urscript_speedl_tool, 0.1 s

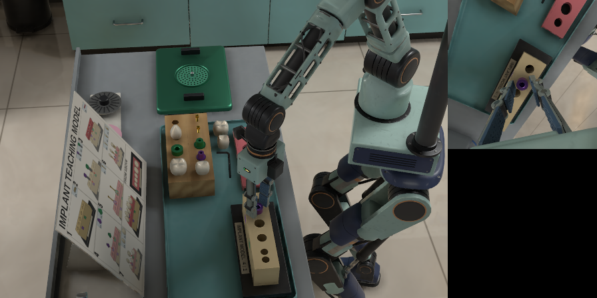R 76 1205 1018, -1 100 0, 65 1 76, 34. Camera 1318, 0 71 71, 100 0 0

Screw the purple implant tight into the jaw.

speedl(in_tool([0.000, 0.000, 0.000, 0.06, 0.01, -2.02]), a=5)
rq_move(192)
